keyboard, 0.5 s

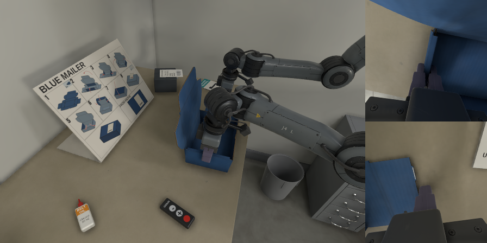R 197 559 794, -7 100 2, 28 0 96, 0. L 88 528 435, -8 100 -2, 28 4 96, 9. Base. Camera 582, 1 66 75, 100 -2 0

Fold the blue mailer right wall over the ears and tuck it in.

R> a3 f4 s10 L> x9
